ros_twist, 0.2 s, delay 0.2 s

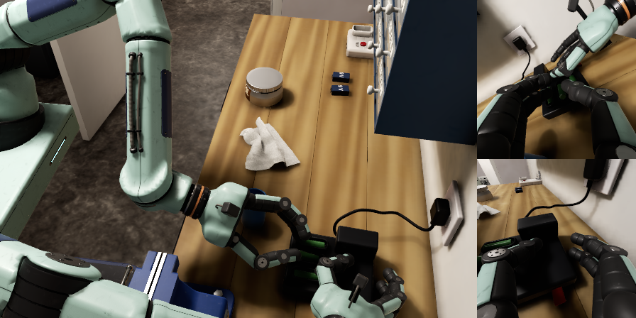R 881 -107 41, 33 85 -40, 91 -40 -9, 50, tips 0 -37 176, 15 35 178, -15 35 178. L 747 -91 85, 92 -7 -38, -23 -89 -40, 16, tips 0 20 177, 15 -18 178, -15 -18 178. Camera 727 -585 805, -11 69 -72, 99 15 -1

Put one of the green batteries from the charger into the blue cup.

right_twist: {linear: {x: 0.000, y: 0.000, z: 0.000}, angular: {x: 0.00, y: 0.00, z: 0.00}}
right_gripper: {position: 0.048}
right_thumb: {thumb_x: 0.000, thumb_y: 0.000, thumb_z: 0.000}
right_index: {index_x: 0.000, index_y: 0.000, index_z: 0.000}
right_middle: {middle_x: 0.000, middle_y: 0.000, middle_z: 0.000}
left_twist: {linear: {x: -0.001, y: -0.002, z: -0.017}, angular: {x: 0.00, y: 0.00, z: 0.00}}
left_gripper: {position: 0.016}
left_thumb: {thumb_x: 0.000, thumb_y: 0.000, thumb_z: 0.000}
left_index: {index_x: 0.000, index_y: 0.000, index_z: 0.000}
left_middle: {middle_x: 0.000, middle_y: 0.000, middle_z: 0.000}
